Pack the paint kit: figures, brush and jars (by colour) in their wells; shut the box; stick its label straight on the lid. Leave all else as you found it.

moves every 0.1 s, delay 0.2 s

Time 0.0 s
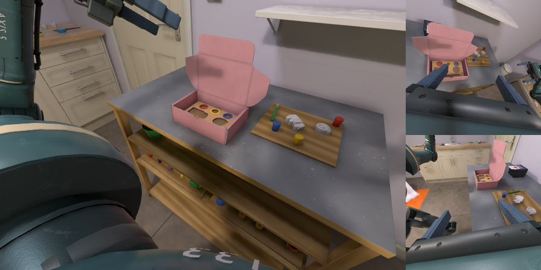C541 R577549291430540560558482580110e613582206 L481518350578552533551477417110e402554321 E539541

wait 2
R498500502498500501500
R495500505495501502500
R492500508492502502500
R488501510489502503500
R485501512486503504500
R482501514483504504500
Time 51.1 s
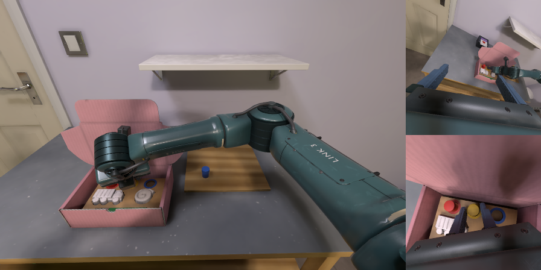C531 R446592343477582553592500540031e532543329 L386522272510552585597477503110e372558189 E479531

R532477489
R546483489501500500500
R555490494502501501505
R558495500e557496499
R558499507501500500506e561498494
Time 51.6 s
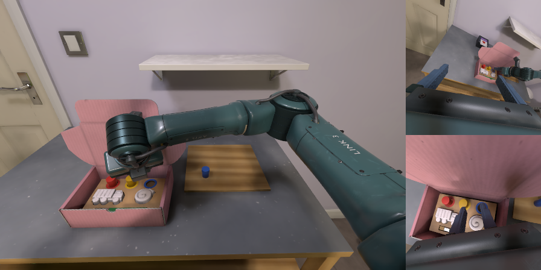C531 R459581339477581553592500540031e544537331 L386522272510552585597477503110e372558189 E479531

R557501513502500500500e563504489
R554503520502500501505e561506483
R549505527
R538509530502500500500
R521515528503500500500
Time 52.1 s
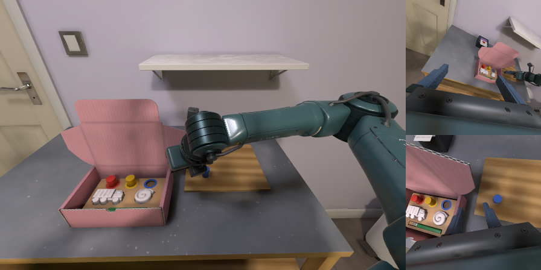C531 R489580345475579557592500540044e577538327 L386522272510552585597477503110e372558189 E479531

R508514520
R502507509
hold
hold
R500500500500500501500
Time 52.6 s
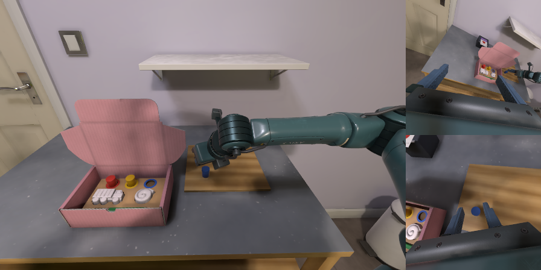C531 R500585357475577559592500540044e589542321 L386522272510552585597477503110e372558189 E479531

hold
hold
R500508502
R500517503
R500520503
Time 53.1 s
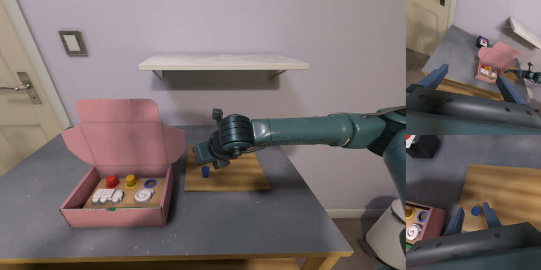C531 R500586357474576559592500540044e590542321 L386522272510552585597477503110e372558189 E479531

R500517501
R500514500
R500511500
hold
R500501500
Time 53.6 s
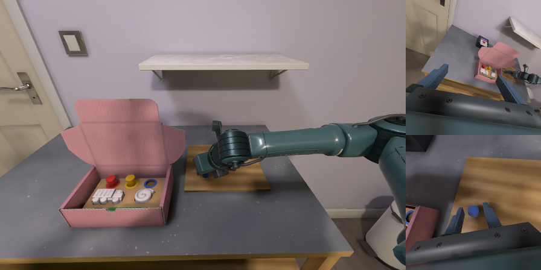C531 R500595358474577559592500540044e589546322 L386522272510552585597477503110e372558189 E479531

hold
R500500500500500500476
hold
hold
hold
hold
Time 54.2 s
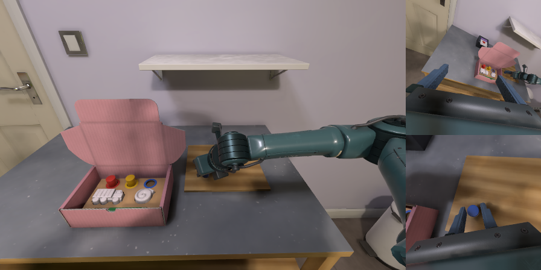C531 R500596358474577559592500540029e589547322 L386522272510552585597477503110e372558189 E479531

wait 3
R494488493e495492504
R487477485500499500500e489488506
R479472476500492500500e488486506 Le500501500
R473473470500486500500e486487506
R468470471500483500500e483486507
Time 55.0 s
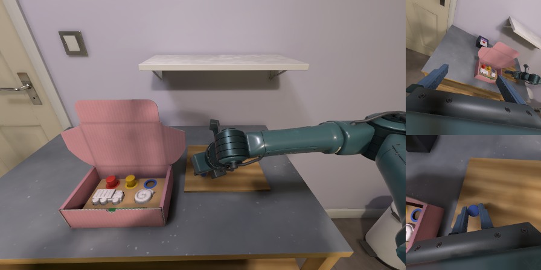C531 R498591355474577559591500541024e587545323 L386522272510552585597477503110e372559189 E479531

R465470477500484500500e478485508
R459480486500491500500e466487512
R454493494500497500500e454493514
R453509501e451501512
R457521505
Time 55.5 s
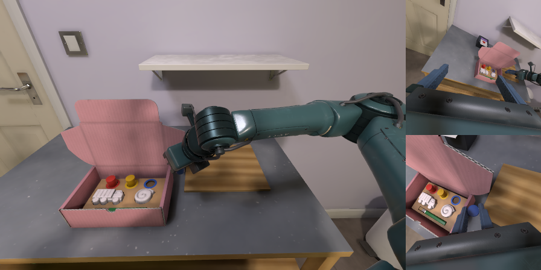C531 R480577341460577551579500562024e575537327 L386522272510552585597477503110e371558189 E479531

R468525507
R480524507
R491519505
R497512502
R500506500
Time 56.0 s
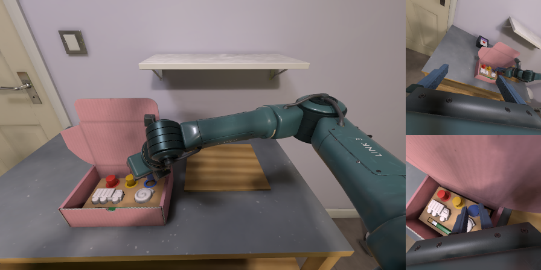C531 R460585343460577550578500562024e555540331 L386521272510552585597477503110e372558189 E479531

hold
hold
hold
R500501501
R500502501
R500504501
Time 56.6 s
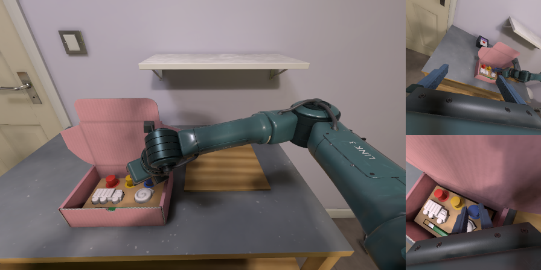C531 R459589344460577550578500562024e554542332 L386521272510552585597477503110e372558189 E479531

R500506500
R500507500
R500507500
R500504500
hold
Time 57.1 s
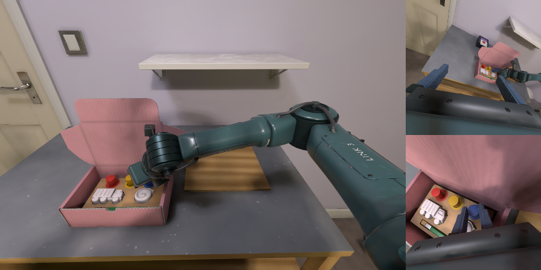C531 R459591344460577550578500562024e554544332 L386521272510552585597477503110e372558189 E479531

hold
R500500500500500500510
R500500500500500500507
hold
hold
R500496500
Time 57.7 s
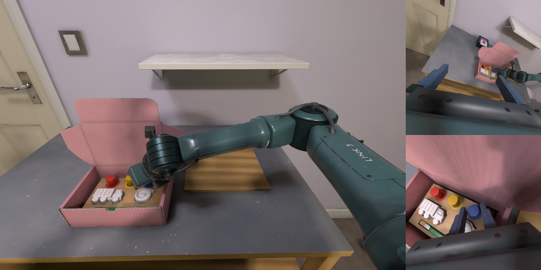C531 R459592344460577550578500562031e554544332 L386521272510552585597477503110e372558189 E479531

R500487500
R498478497
R494473491499500499500e490480499
R492471480496501497500e484478499
R493471468491503494500e475478497
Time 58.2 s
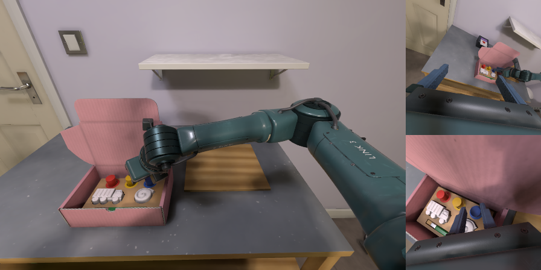C531 R458586343460577550578500562031e554542332 L386521272510552585597477503110e371558189 E479531

R495476464490503492500
R497482469493502494500
R499489480496501497500
R500496491
hold
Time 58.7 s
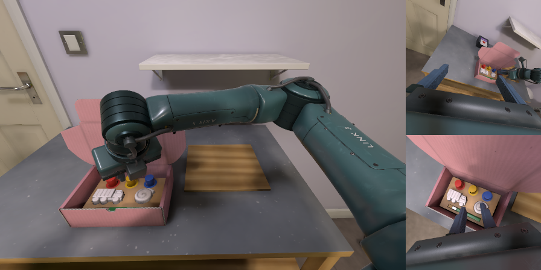C531 R456573327470586541581500559031e543531330 L386521272510552585597477503110e372558189 E479531

hold
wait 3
B499502497
B499507493
R500500500 B498513489
B498518485
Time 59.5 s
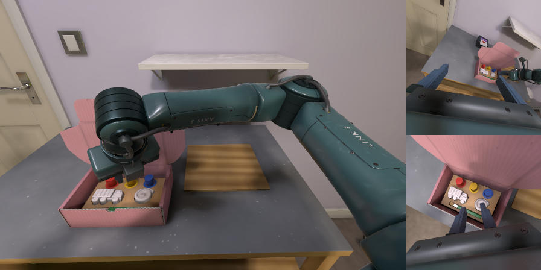C531 R456573326470587540581500559031e542531330 L386521272510552585597477503110e372558189 E479531

B498522480
B497526476
B497529473
B497532471
B497534469
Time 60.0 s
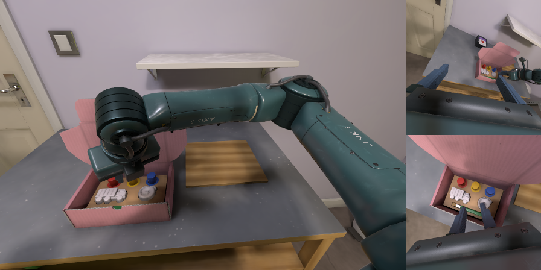C531 R456573326470587540581500559031e543531331 L386521272510553585597477503110e373558188 E479531

B496536467
B496537466
B496537467
B497536468
B497534469
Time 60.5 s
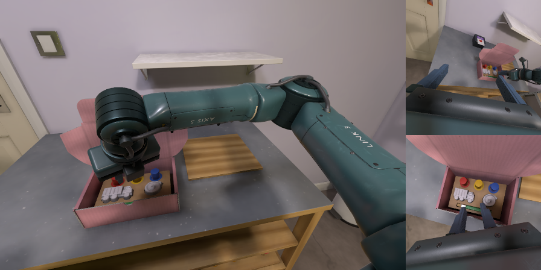C531 R456573326470587540581500559031e543531331 L386521272510552585597477503110e374558188 E479531

B497532470
B497529473
B497526476
B497522480
B498517484
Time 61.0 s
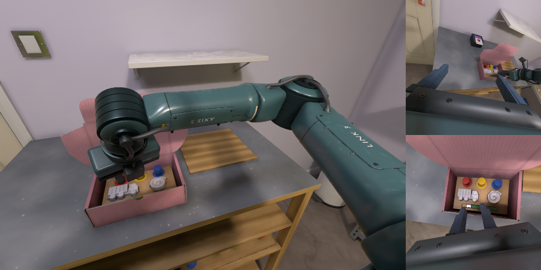C531 R456573326470587540581500559031e543531331 L386521272510552585597477503110e373558188 E479531

B499512489
B499508493
hold
hold
hold
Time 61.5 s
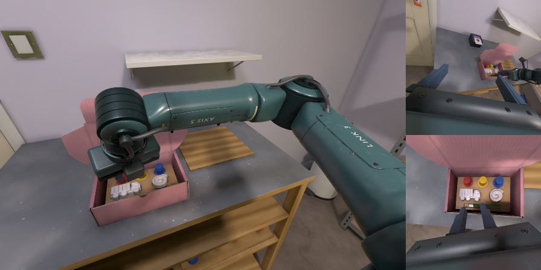C531 R456573326471587540581500559031e542531330 L386521272510552585597477503110e372558189 E479531

hold
hold
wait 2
L500501501500501500500
L500502502500501499500
L501503504500502499500
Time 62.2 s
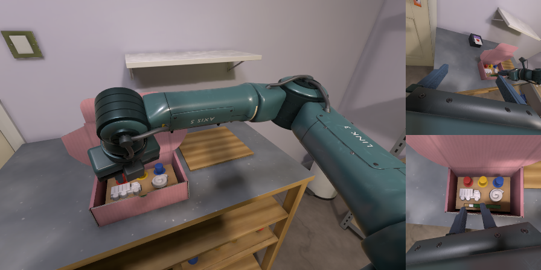C531 R456573326470587540581500559031e542531330 L386521272510552585597477503110e372558189 E479531

L502503505500503499500e499503505
L502504506499504498500e498505509
L502504507499504498500e498504509
L503505509500505498500e499504507
L504506510500506498500e499505508
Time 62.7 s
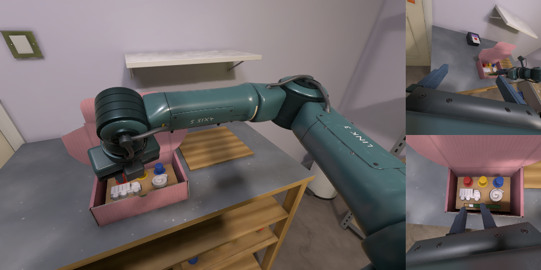C531 R456572326471587540581500559031e542531330 L387523274515553584597475499110e371559191 E479531

L505506511500506498500e499504510
L506506512499507498500e498504511
L508506514499508498500e498503513
L510507516500509498500e498503514
L511506517500509498500e498503516
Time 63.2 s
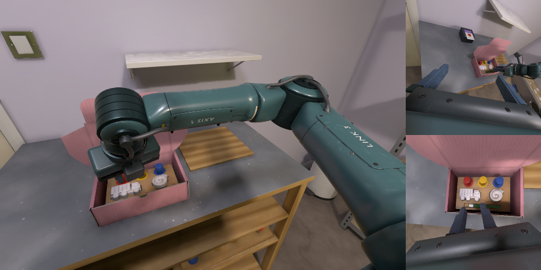C531 R456573326470587540581500559031e542531330 L389526279526553581595471488110e370561196 E479531

L513506517499510499500e498502518
L515506518499510500500e498500519
L517506519499511500500
L519506520499511500500
L520505520499511500500e498495520
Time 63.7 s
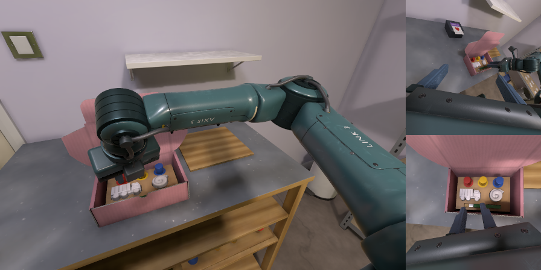C531 R456573326470587540581500559031e542531330 L395530289541553574591468472110e369562205 E479531

L522506520499512501500e499493521
L522506519499512503500e499491520
L523506518498511504500e499488519
L523506517498510504500e500485521
L523506517498510505500e501484521
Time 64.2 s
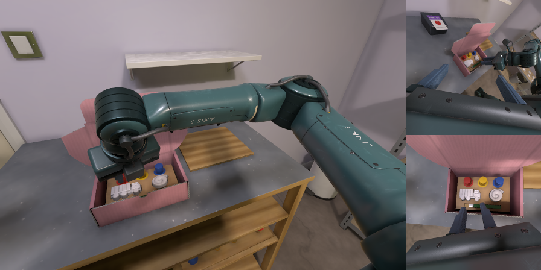C531 R456573326471587540581500559031e542531330 L407533300555556562583469453110e368559217 E479531

L522507516498510506500e501482518
L521507515498510506500e501480515
L518508513497508507500e502480516
Re501500500 L516508512497507508500e503478514
L513509511498507508500e504477513
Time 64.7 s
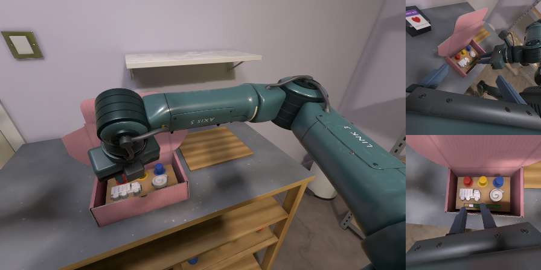C531 R456573326471587540581500559031e542531330 L419537309560564548575475439110e369549227 E479531

L510508510498506508500e504476510
L507509509497504508500e504476507
L505508508497503509500e505476507
L501507507498503509500e505477504
L498506507498502509500e505479503
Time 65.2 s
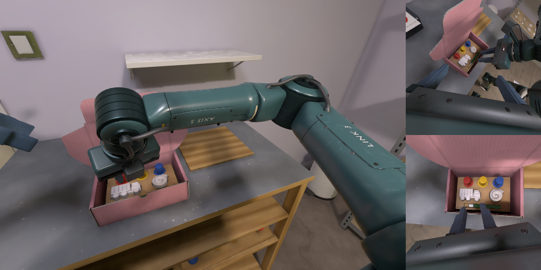C531 R456573326471587540581500559031e542530330 L425541315555575537571482432110e371537234 E479531

L496506506498501508500e506478503
L495506505498501508500e506479501
L493504504499500507500e505481498
L491503503499500507500e505483499
L491502503499500507500e505485499
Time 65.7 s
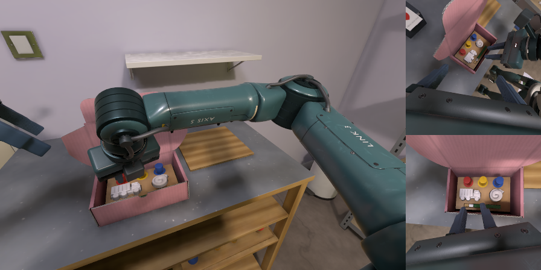C531 R456573326471587540581500559031e542530330 L424545318543584532570491430110e374524236 E479531

L491502503499499506500e505486499
L492501502499499504500e504488498
L493500501500499504500e503491498
L494500501500499503500e503492498
L495500500499499502500e502494498
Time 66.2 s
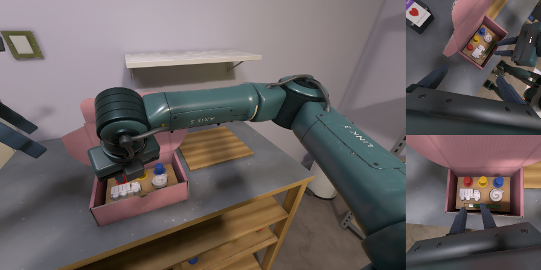C531 R456573326470587540581500559031e542530330 L420546320533589531572497430110e376516235 E479531

L497500500e501497499
L499500500500500501500
hold
hold
hold
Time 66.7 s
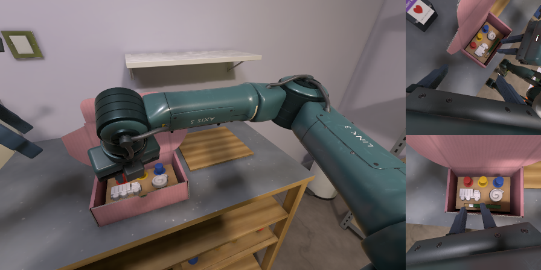C531 R456573326470587540581500559031e542530330 L418546320529591530573500431110e377514235 E479531

R505495507500493498500 L499499506499504502484
R510489515499486496500 L499499513497509505469
R515485522498481495500 L501499517496511506500
R517483525498477494500 L500499516496511505467
R518481526498475493500 L499498516496511505500
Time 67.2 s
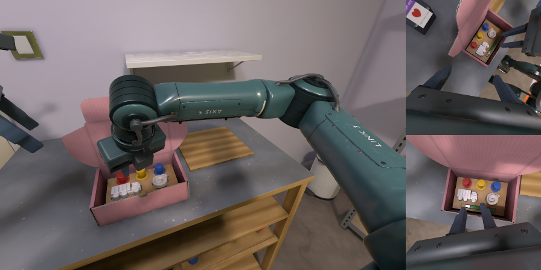C531 R459570330469588535572497570031e546530330 L417546324527593525566501425092e379513239 E479531

R519480526498474493500 L499498516496511506469
R520481527498474493500 L499499516497511506500
R520481527498474493500 L498499517497511506471
R519480527498474493500 L498501520496511506500
R520481527498474493497 L500504524496510505486
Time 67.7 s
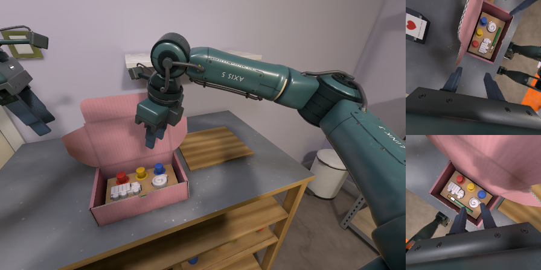C531 R469559345468593516532494595031e558530330 L417545333522597514549501413047e388511253 E479531

R520481527498474493500 L501510525498507504500
R520482528499474493500 L501513523499504502500
R518483528499475493500 L501509514
R514487529499477493500 L500503505
R502499526499484495500
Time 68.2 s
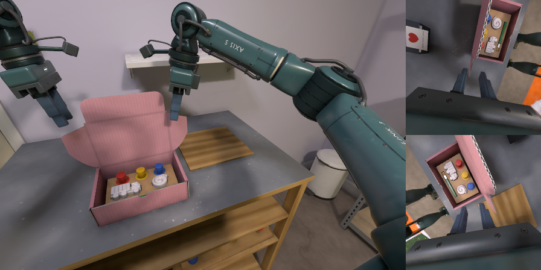C531 R480549360477597499483497598028e555526329 L417549345517598506536499407028e402513268 E479531

R492509521500492498500
R492510513
hold
hold
hold
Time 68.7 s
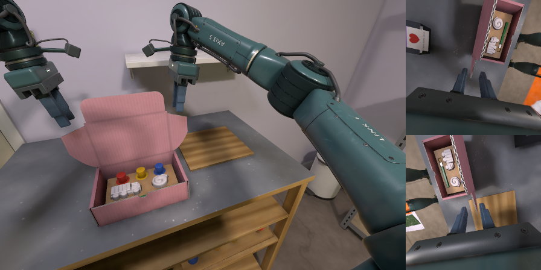C531 R480549370483598493463500593028e542524328 L417549345516598506536500407028e403513269 E479531

hold
hold
hold
R499500501
hold
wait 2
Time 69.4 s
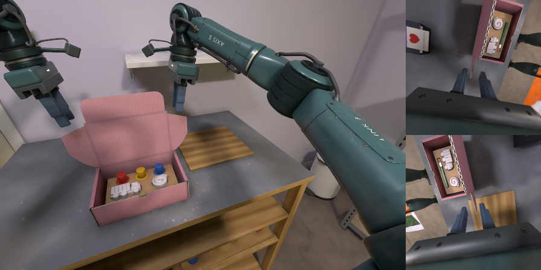C531 R480549370483598494463500593028e541524328 L417549345516598506536500407028e403513269 E479531

R499507500 L502506503
R498514500500499500500 L504513505500499500500
R497517500 L504517504
R497517500 L504517502
R497517499 L503518501
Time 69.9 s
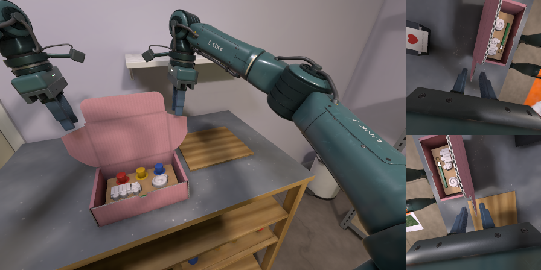C531 R479553370484598494463500593028e542525328 L418553346516598506537500407028e403515270 E479531

R497517499 L503517501
R498511499 L501510501
hold
hold
R500500500500500500472 L501500500500500500472
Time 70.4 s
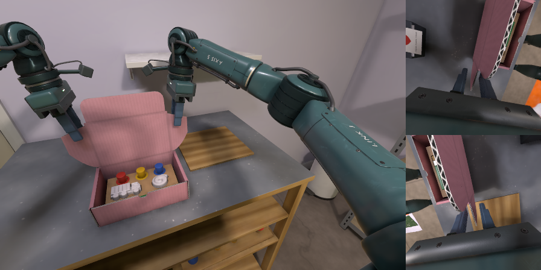C531 R478561370484598494463500593028e543530330 L419560347516598506537500407028e401518270 E479531

hold
hold
hold
hold
hold
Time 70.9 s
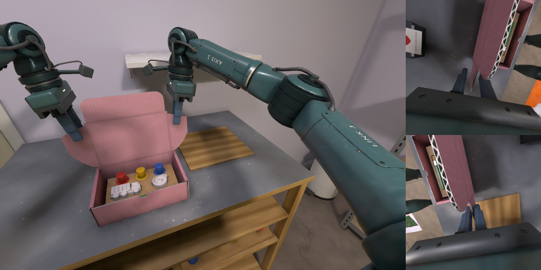C531 R478561370484598494463500593003e543530330 L419560347516598506537500407027e401518270 E479531

hold
hold
hold
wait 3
R500500498500507500500 L500500499500493500500
R501500497500515500500 L501500497500484500500e495493493
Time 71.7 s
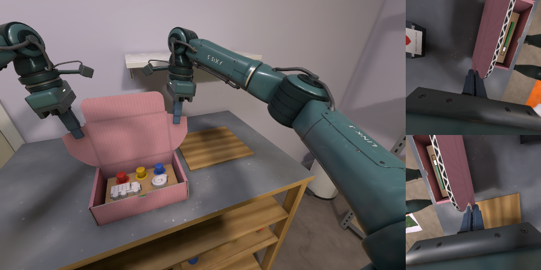C531 R478561370484598493463500593002e543530330 L419560347516598506537500407002e401518270 E479531

R501500495500523500500 L502500496500477500500
R501500494500528500500 L503500496500473500500
R500500494500530500500 L504500496500470500500
R499500494500531500500 L505500496500469500500
R498500494500531499500 L505500496500469500500
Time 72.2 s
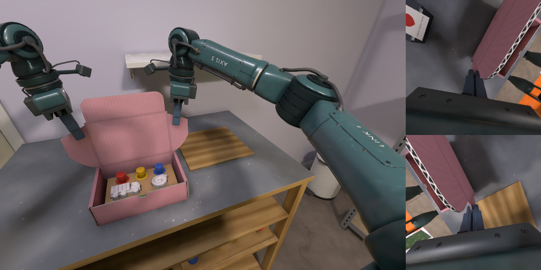C531 R478560368482598499494500600002e548530330 L420560346513598511564500423002e398515266 E479531

R498500494499531499500 L506500497500469500500
R498500494499531499500 L506500498500469500500e506487497
R497500495500531499500 L507500499500469500500
R496500495500531499500 L507500499500469501500
R495500496499531499500 L507500500500469501500
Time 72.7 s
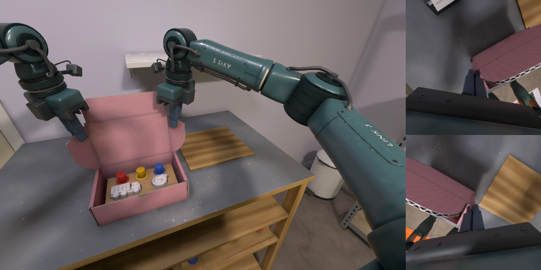C531 R477560365484598509549500587002e551529330 L422560344505598517596500471002e398510263 E479531

R495500496499531500500 L508500501500469500500
R495500495501530500500 L508500500502470501500
R498502490508522503500 L508502494509478503500
R503505484515513507500 L509505488517487506500
R506509479520506509500e534499498 L509508483522494509500e494476470
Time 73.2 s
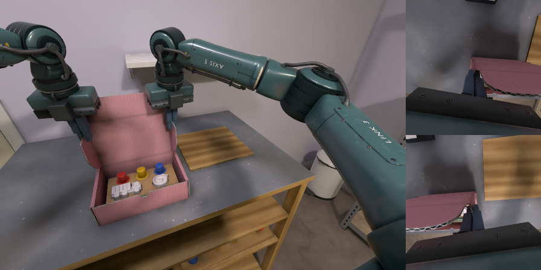C531 R475560363491598517589500545002e548526329 L426560343495598518596500529002e403504263 E479531

R507511479523502509500 L508511481524498510500e494480472
R507514479523500509500 L507514482524500511500e491492481
R506516481523499509500 L506516483524500511500e490503492
R506517482523499508500 L506518485524500510500e496506502
R505518484522499508500 L506518487523500510500
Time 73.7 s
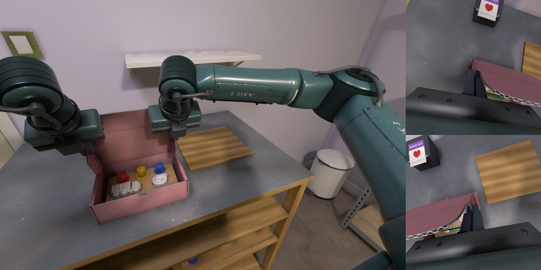C531 R478565353479582554594502533002e564527329 L430565335478582553592498540002e398496250 E479531

R503516487518499508500 L505516490519500509500
R502512490513499506500 L504512494515499506500
R500507494507499503500 L502506498508499504500
hold
hold
